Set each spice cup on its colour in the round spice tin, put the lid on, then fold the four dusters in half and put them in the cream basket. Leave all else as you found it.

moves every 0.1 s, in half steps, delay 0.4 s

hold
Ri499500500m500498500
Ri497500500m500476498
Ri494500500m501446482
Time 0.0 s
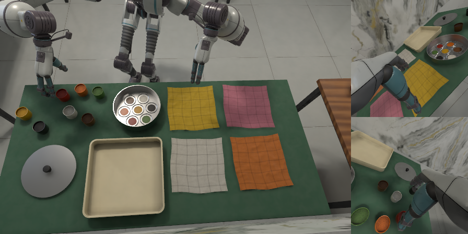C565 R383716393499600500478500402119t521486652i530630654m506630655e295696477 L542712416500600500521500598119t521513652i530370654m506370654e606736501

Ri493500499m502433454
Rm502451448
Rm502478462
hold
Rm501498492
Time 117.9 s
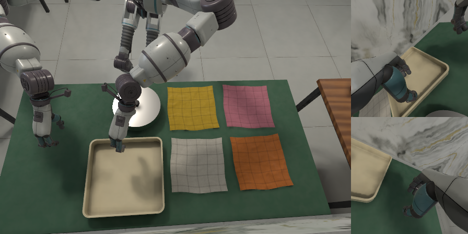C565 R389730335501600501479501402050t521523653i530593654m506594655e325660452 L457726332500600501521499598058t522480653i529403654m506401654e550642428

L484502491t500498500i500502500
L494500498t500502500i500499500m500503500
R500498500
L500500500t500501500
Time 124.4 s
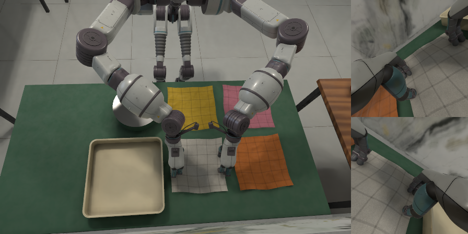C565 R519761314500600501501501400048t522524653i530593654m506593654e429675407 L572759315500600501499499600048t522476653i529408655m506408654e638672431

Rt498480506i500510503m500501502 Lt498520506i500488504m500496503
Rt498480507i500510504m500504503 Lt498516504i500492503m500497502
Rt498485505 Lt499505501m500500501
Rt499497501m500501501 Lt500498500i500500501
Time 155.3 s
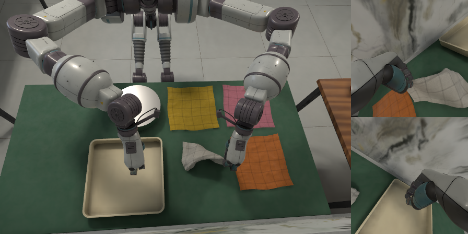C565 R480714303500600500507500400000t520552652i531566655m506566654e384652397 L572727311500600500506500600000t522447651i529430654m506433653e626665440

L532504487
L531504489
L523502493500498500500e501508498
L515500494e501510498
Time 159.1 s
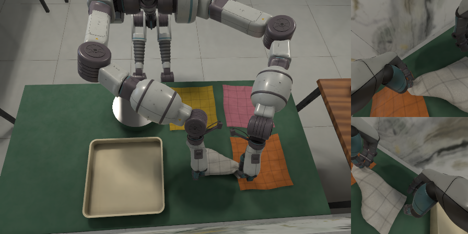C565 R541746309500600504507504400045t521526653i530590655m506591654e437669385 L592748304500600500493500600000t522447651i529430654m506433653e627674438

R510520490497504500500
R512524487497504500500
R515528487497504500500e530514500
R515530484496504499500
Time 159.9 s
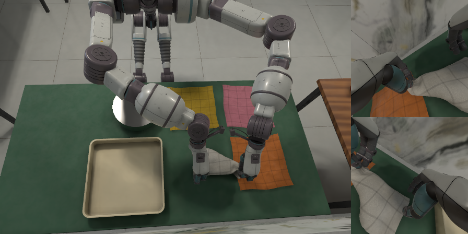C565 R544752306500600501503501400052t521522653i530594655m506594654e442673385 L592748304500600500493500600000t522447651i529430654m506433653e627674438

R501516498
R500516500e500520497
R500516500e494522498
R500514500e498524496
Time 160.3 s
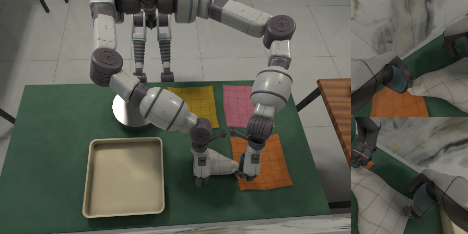C565 R546758303500600499501499400052t521522653i530594655m506594654e446677385 L592748304500600500493500600000t522447651i529430654m506433653e627674438

R500510500
R497510500
hold
hold
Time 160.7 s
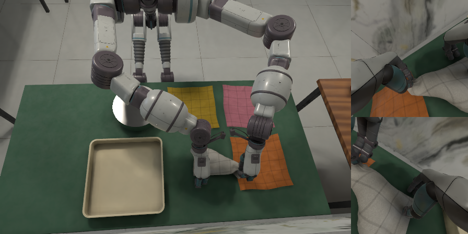C565 R546761303500600499501499400052t521522653i530594655m506594654e446680385 L592748304500600500493500600000t522447651i529430654m506433653e627674438

Rt500499501
hold
Rt500501501i500498500m500498500
R500510500t500502500m500499500
R500510503t500508499i500494499m500497499
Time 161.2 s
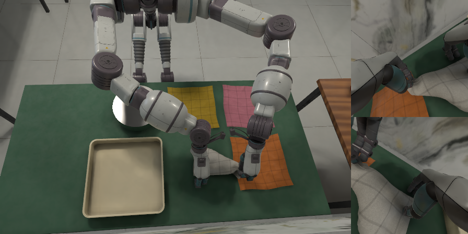C565 R546761303500600500501500400052t521522653i530594655m506594654e446682385 L592747304500600500493500600000t522447651i529430654m506433653e627674438

R499510504t500503500i500498500m500498500
R499510504t501504500i500497500
Rt501512498i500493499m500496499
R499510502t500501500i500498500m500498500
R498510503t500498500i500498500m500496500
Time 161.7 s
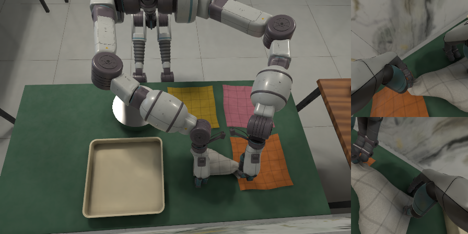C565 R546761304500600500501500400048t521524653i530591655m506593654e446682385 L592747304500600500493500600000t522447651i529430654m506433653e627674438

R498508503t501501500i500499500m500500501
R499508504t501510499i500493499m500497500
R499508504t500499501i500498500m500498500
R499508504t500501501i500498501m500495500
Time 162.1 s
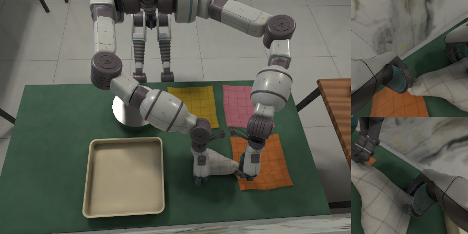C565 R546761305500600500501500400038t521530652i530586654m506589654e445682385 L592747304500600500493500600000t522447651i529430654m506433653e627674438

Rt500495501i500498501m500496500
R499508504m500495500
R501510506i500496500m500495500
R501510506
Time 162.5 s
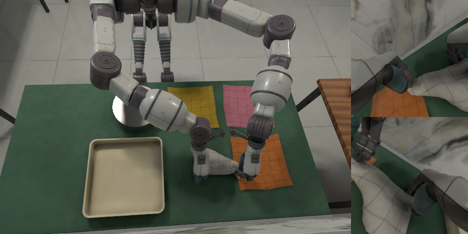C565 R546761306500600500501500400031t522533652i530582654m506586654e445682385 L592747304500600500493500600000t522447651i529430654m506433653e627674438

R500508507t500505499i500494498m500498499
R501510508t501517496i500486496m500496498
R501508508t502526493i500482494m500493497
R499508504t503523493i500485495m500493498
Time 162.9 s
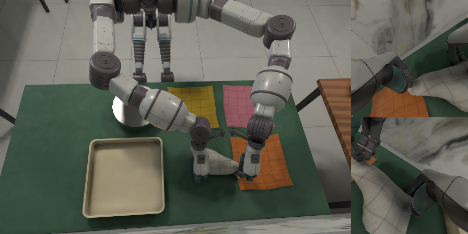C565 R546761306500600499501499400026t522534652i530580655m506580654e444682384 L592747304500600500493500600000t522447651i529430654m506433653e627674438

R499506502t503519494i499487495m500494498
R499504502i499486495m500496499
R499504504t504514496i499488496m500495499
Rt504515495i500487495m501494498
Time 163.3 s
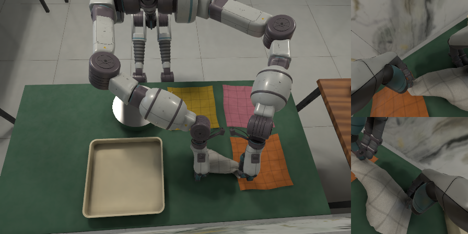C565 R546762308500600499502499400008t521545650i530571653m506575652e444682384 L592747304500600500493500600000t522447651i529430654m506433653e627674438

Rt504515495i500486495m501493498
Rt504516494i500485494m501492498
Ri499484494
Rt504517494
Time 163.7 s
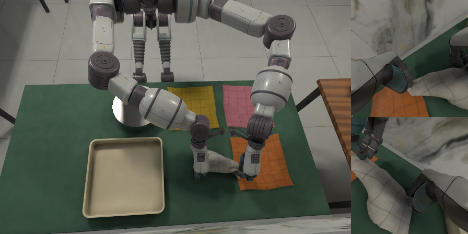C565 R546761308500600499501499400001t520550649i529569653m505573652e443681384 L592747304500600500493500600000t522447651i529430654m506433653e627674438

Ri499484494m500492497
Rt504518493i499483494
Rt504519493m500492497
Rm500492497
Ri500483493m500491497
Ri500482493
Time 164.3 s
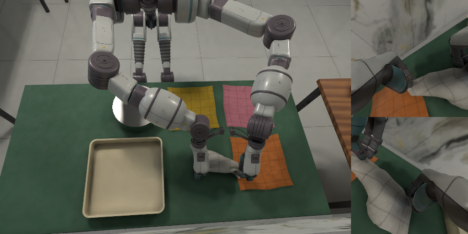C565 R546761308500600499501499400000t521549650i530568654m506572653e443681384 L592747304500600500493500600000t522447651i529430654m506433653e627674438

Rt504521493
R500510503t504521492
R500508503i499482492m501491496 L501498498
R500502503t504522491i499481492m501490496 L503496500
R500494500 L502492501
R500484500 L500488503
R498474499502498501500i499480492m501490496e499482502 L502482504
R498468499t504523491e498476503 L504480505
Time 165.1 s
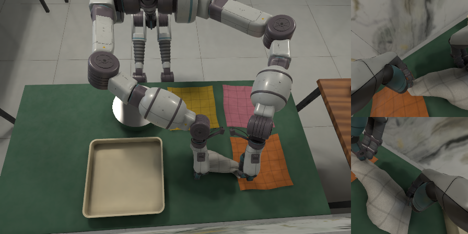C565 R546761308500600499501499400000t520549651i530568654m505571654e443681384 L592747304500600500493500600000t522447651i529430654m506433653e627674438

R500464497500498500500 L504480505
R500464497501498498500m501490495 L503480502500502500500
R498466496503498500500t504525490i498480491 L502480501
R496464495502498501500 L500478503
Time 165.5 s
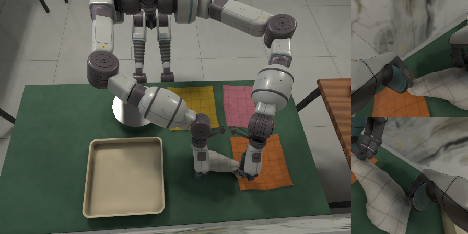C565 R546758308500600500502500400000t521549651i530567655m506570654e443679384 L593745305500600500493500600000t522447651i529430654m506433653e627673439

R495462496500498500500 L496474505
R494460498e493476502 L496470505
R494460498500498500500e495474504 L495466504e500492503
R492458497 L493462502e500494503
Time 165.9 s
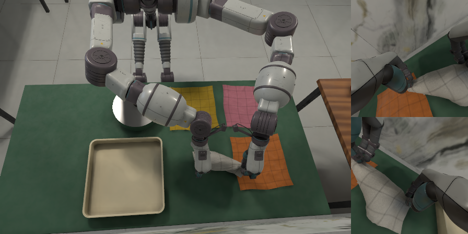C565 R546750308500600500503500400000t521548652i531567655m506570655e442675385 L593740305500600500494500600000t522447651i529430654m506433653e628672441

R492460497 L492466504
R492456497 L490464503
R491458498 L492464504
R490458497500498500500 L492464504
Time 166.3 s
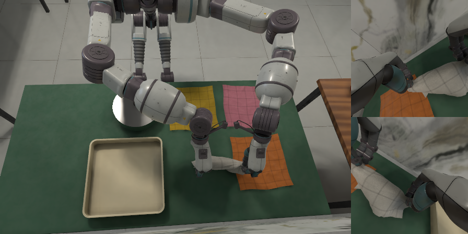C565 R545741307500600500505500400000t521548652i530567655m507570655e440671385 L593734306500600500494500600000t522447651i529430654m506433653e628669442

R491458496e495476504 L492464504
R491458496 L490466503
R484462498 L484466501
R474468498 L474472501
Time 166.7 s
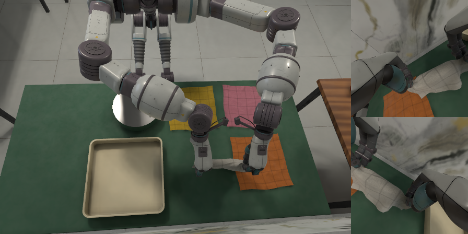C565 R543732306500600500505500400000t521548652i530567655m507570655e439667386 L591726307500600500494500600000t522447651i529430654m506433653e628667442

R464472495 L463474499e490492490
R454474495e456480504 L454476498
R446478494 L448478496
R444478495 L444478495
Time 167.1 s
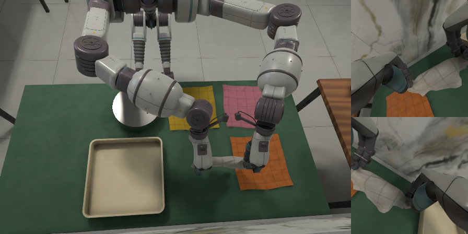C565 R540724306500600500506500400000t521548652i530567655m507570655e436662387 L589718308500600500494500600000t522447651i529430654m506433653e627663442

R442482496 L442482496
R442482496 L445484496
R450484497e455488506 L450484497
R458486496e461488508 L458484498
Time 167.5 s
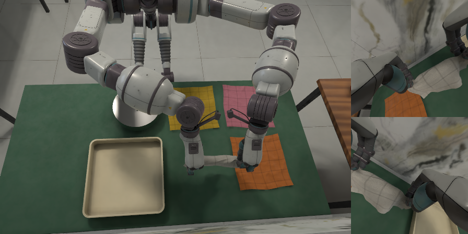C565 R531718304500600500506500400000t521548652i530567655m507570655e428659387 L579713307500600500494500600000t522447651i529430654m506433653e624660440

R471488498e474494505 L470488497
R481494498e483500502 L483494499
Re493498502 L493498500
R500500500 L498500499
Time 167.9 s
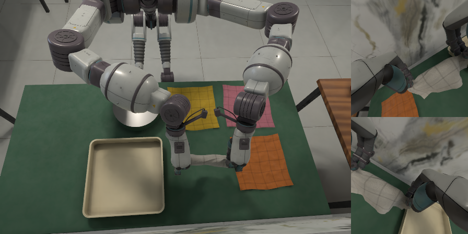C565 R519714304500600500506500400000t521548652i530567655m507570655e416657388 L567709307500600500494500600000t522447651i529430654m506433653e620656436

hold
hold
hold
hold
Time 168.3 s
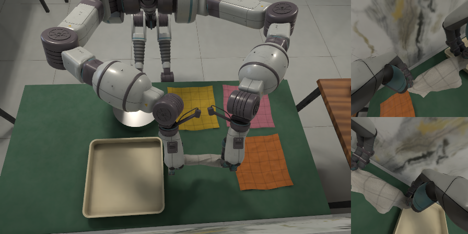C565 R514713303500600500506500400000t521548652i530567655m507570655e413656389 L563708306500600500494500600000t522447651i529430654m506433653e618655434

hold
hold
hold
hold
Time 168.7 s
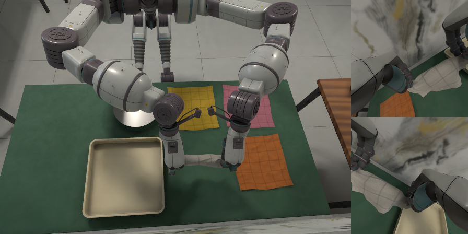C565 R514712303500600501506501400000t521548652i530567655m507570655e413656389 L563708306500600500494500600000t522447651i529430654m506433653e618655434

hold
hold
B501497500
B502493500
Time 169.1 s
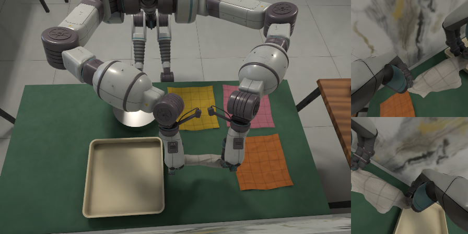C565 R514712303500600501506501400000t521548652i530567655m507570655e413656389 L563708306500600500494500600000t522447651i529430654m506433653e618655434

B503488500
L496500499 B504484500
R496500499 B505481501
B506477501
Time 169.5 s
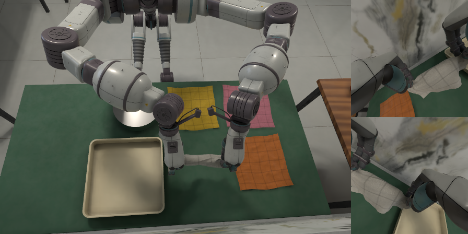C565 R514712303500600501506501400000t521548652i530567655m507570655e412656389 L562708306500600500494500600000t522447651i529430654m506433653e617655434

B506474500
B507471500
B508469500
B509466501
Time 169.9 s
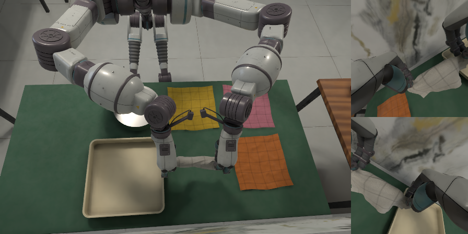C565 R507712301500600501506501400000t521548652i530567655m507570655e406656386 L555708304500600500494500600000t522447651i529430654m506433653e611655432

B509464501
B510463500
B510463500
B510462500
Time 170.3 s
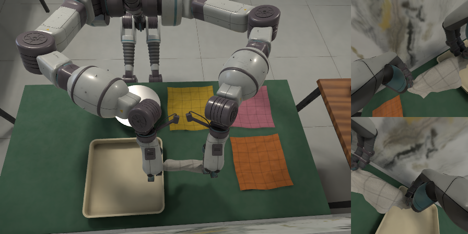C565 R494712297500600501506501400000t521548652i530567655m507570655e394656382 L543708300500600500494500600000t522447651i529430654m506433653e599655428

B510461501
B510462501
B509463501
B509464500
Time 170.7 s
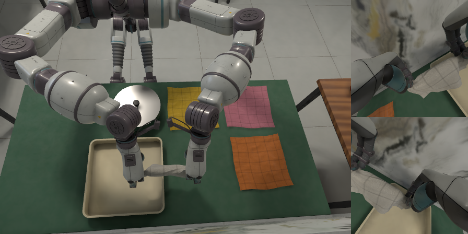C565 R479712291500600501506501400000t521548652i530567655m507570655e379656377 L527708294500600500494500600000t522447651i529430654m506433653e584655423

B509466500
B508468500
B507471500
B507474500
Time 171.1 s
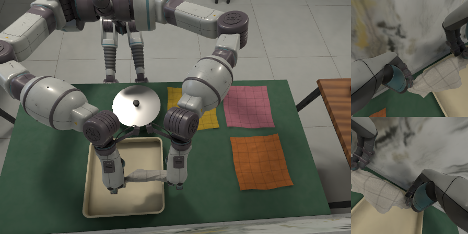C565 R463713286500600501506501400000t521548652i530567655m507570655e363656371 L512708289500600500494500600000t522447651i529430654m506433653e568655418

B506477501
B505480501
B504484500
B503488500
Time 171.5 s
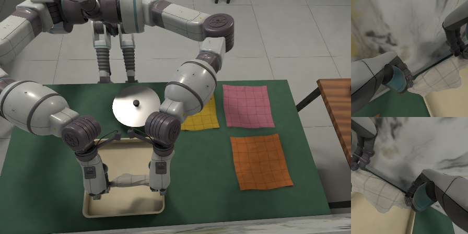C565 R450713282500600501506501400000t521548652i530567655m507570655e349656367 L498708285500600500494500600000t522447651i529430654m506433653e554655413

B502492500
B501495500
hold
hold
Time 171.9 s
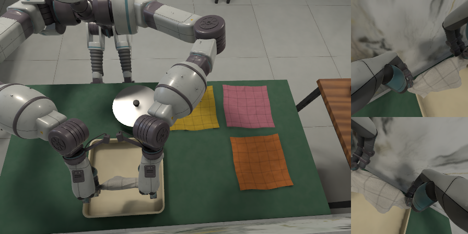C565 R442713279500600501506501400000t521548652i530567655m507570655e341656364 L491708282500600500493500600000t522447651i529430654m506433653e546655410

hold
hold
hold
R499506494 L499506494
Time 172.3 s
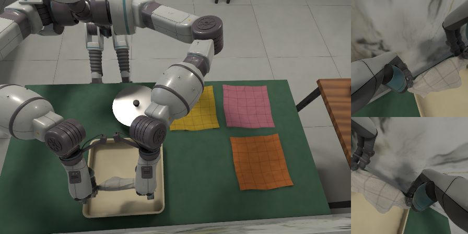C565 R441713278500600501506501400000t521548652i530567655m507570655e338656363 L489708282500600500493500600000t522447651i529430654m506433653e543655410

R498512489497500500500 L500512490498500499500
R499522479496500499500 L500522480496500499500
R499530472496500499500 L502528471494500501500
R497536468493500500500 L500534467494500501500
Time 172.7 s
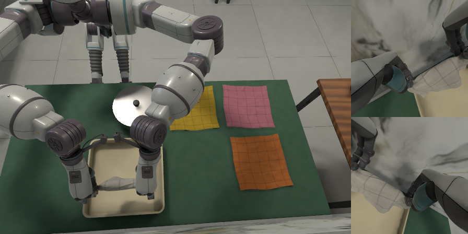C565 R441713278500600501506501400000t521548652i530567655m507570655e339656363 L489708282500600500493500600000t522447651i529430654m506433653e543655410

R497538468493500500500 L500538467493500500500
R497536468493500500500 L501536468493500500500
R497534468493500500500e505518496 L501534468493500500500
R498534473494500498500e506516495 L502534474
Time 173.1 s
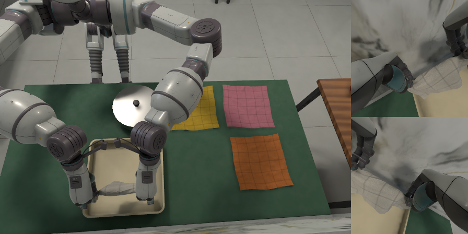C565 R440718274500600498506498400000t521548652i530567655m507570655e339659362 L489713277500600497493503600000t522447651i529430654m506433653e542657408

R497530480496500499500e502514497 L502532481496500499500
R496528489 L502528491
R496528499 L502526501
R496524505497500500500 L502522507
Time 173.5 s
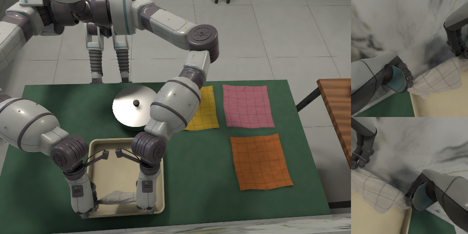C565 R440725267500600493507493400000t521548651i530567655m507570655e341664361 L489721270500600493494507600000t522447651i529430654m506433653e540660404

R497518510496500499500 L502520511497500500500
R497516518496500499500 L502518517496500499500
R496514522496500499500 L500514523493500500500e523512520
R496512525493500500500 L499512524493500500500
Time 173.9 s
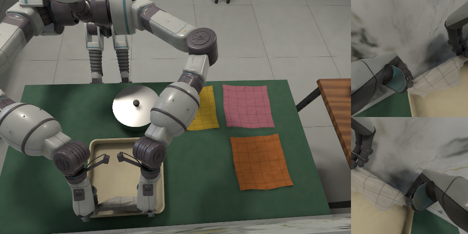C565 R439732265500600492507492401000t521548652i530567655m507570655e341667360 L489727268500600491494509599000t522447651i529430654m506433653e539663402

R496512525493502500500e480494503 L501514526493500500500
R497512523493502500500e485492503 L499512524493500500500
R497514523494500501500e487498500 L501512526494500498500
R497514523494500501500e484502501 L501514526494500498500
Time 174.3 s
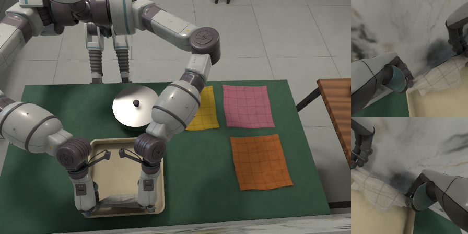C565 R439735268501599488507488401000t521548652i530567655m507570655e338668360 L489730272501599487494513599000t522447651i529430654m506433653e542665405

R496512522494500501500e485496503 L499512522494500501500
R497510518e492498501 L499510517496500502500
R499506512497500500500 L500504513497500500500
hold
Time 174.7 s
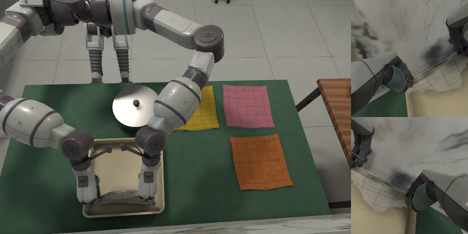C565 R439738274501598482506482402000t521548652i530567655m507569654e334668361 L489733277502598482494518598000t522447651i529430654m506433653e547666410

hold
hold
hold
hold
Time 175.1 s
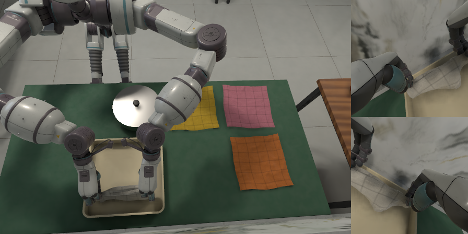C565 R438739277501598479506479402000t521548652i530567655m507569654e332668361 L489734280501598479494521598000t522447651i529430654m506433653e550668413

R500500503 L500500503498500499500
R500502507497500500500 L502504507
R498506513496500499500 L502506514496500499500
R495508519494500501500 L500508520494500501500
R496510522494500501500 L500510523493500500500
R496510525493500500500 L502512524493500500500
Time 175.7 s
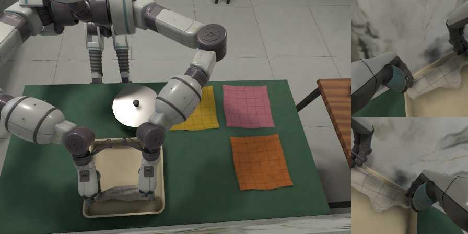C565 R438740277501598479506479402000t521548652i530567655m507569654e332668361 L489735280501598479494521598000t522447651i529430654m506433653e550668413

R496512525493500500500 L502512524494500498500
R495512524493500500500e490498503 L501512526494500498500
R495512524494500501500 L501512526493500500500
R496510525494500501500m500493497 L501512526493500500500
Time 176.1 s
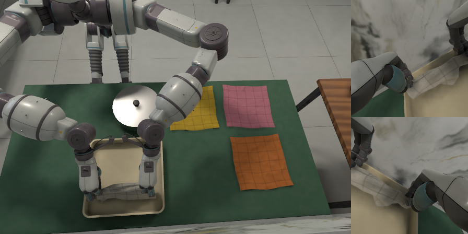C565 R438741281502597475506475403000t521548652i530567655m507569654e330669361 L489736284501597475494525597000t522447651i529430654m506433653e553669416

R497510523494502501500 L502510524493500500500
R496512522493502500500 L500512523494500501500
R496512522493500500500 L500512523494500501500
R496512522494500501500 L501510521494500498500
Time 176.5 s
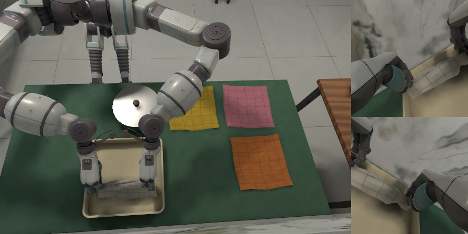C565 R437743286502595470507470405000t521549651i530566655m507566653e327669362 L488739289502595470494530595000t522447651i529430654m506433653e556672421

R495508516e497500500 L499506517496500499500
R497506510497500500500e499496502 L502504511e504510508
R498504503 L504504505498500499500e505506504
hold
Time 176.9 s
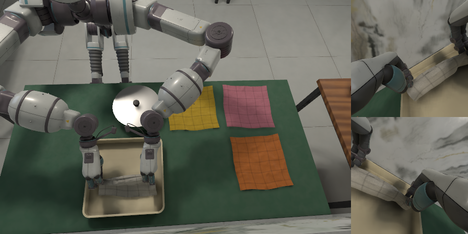C565 R437745291503594465506465407000t521549651i530566655m506565653e326671362 L489741294502594465494535594000t522447651i529430654m506433653e560675425

L503502500
hold
L503498500500498500500
L503500500
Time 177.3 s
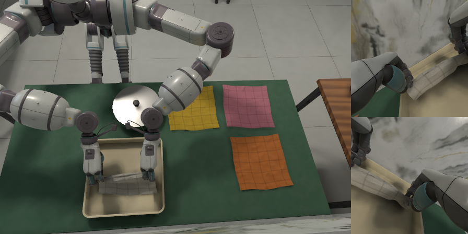C565 R437746293503593462506462408000t521549651i530566655m506565653e325671362 L488742297502593463495537593000t522447651i529430654m506433653e561677427

R499502502 L502502501
R498506503497500500500 L502506504498500499500
R497510508494500501500 L504510508496500499500
R497514510494500501500 L503516512493500500500
